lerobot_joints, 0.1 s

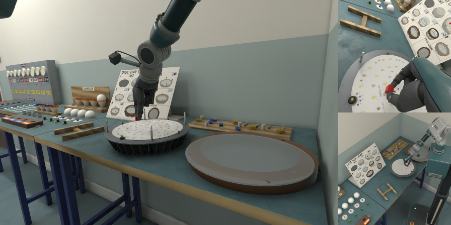R joints 75 89 -126 128 26 -17 47, 313 -238 110, -6 11 -99, 86 51 0, 3, tips 15 34 124, 16 59 125, 7 45 63, -10 42 56, -22 42 51. Torso joints 825. Base. Camera -290 -474 249, 96 21 -21, 21 -98 -5
{"j1.pos": 75.0, "j2.pos": 88.9, "j3.pos": -126.2, "j4.pos": 127.6, "j5.pos": 26.3, "j6.pos": -16.8, "j7.pos": 46.7, "grip.pos": 3, "thumb_x.pos": 14.8, "thumb_y.pos": 34.1, "thumb_z.pos": 123.7, "index_x.pos": 15.8, "index_y.pos": 58.5, "index_z.pos": 125.0, "middle_x.pos": 6.7, "middle_y.pos": 44.9, "middle_z.pos": 63.2, "ring_x.pos": -9.9, "ring_y.pos": 42.0, "ring_z.pos": 56.1, "little_x.pos": -21.8, "little_y.pos": 41.7, "little_z.pos": 50.7, "t1.pos": 825.4, "forward.pos": 0.0, "left.pos": 0.0, "turn_left.pos": 0.0}

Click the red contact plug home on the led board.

{"j1.pos": 75.2, "j2.pos": 90.3, "j3.pos": -126.5, "j4.pos": 127.7, "j5.pos": 51.2, "j6.pos": -14.2, "j7.pos": 13.9, "grip.pos": 0, "thumb_x.pos": 18.5, "thumb_y.pos": 62.2, "thumb_z.pos": 110.7, "index_x.pos": 21.6, "index_y.pos": 30.4, "index_z.pos": 110.7, "middle_x.pos": 6.6, "middle_y.pos": 44.3, "middle_z.pos": 63.7, "ring_x.pos": -10.4, "ring_y.pos": 41.5, "ring_z.pos": 56.7, "little_x.pos": -21.3, "little_y.pos": 41.3, "little_z.pos": 50.9, "t1.pos": 825.4, "forward.pos": -0.1, "left.pos": 0.1, "turn_left.pos": 0.0}
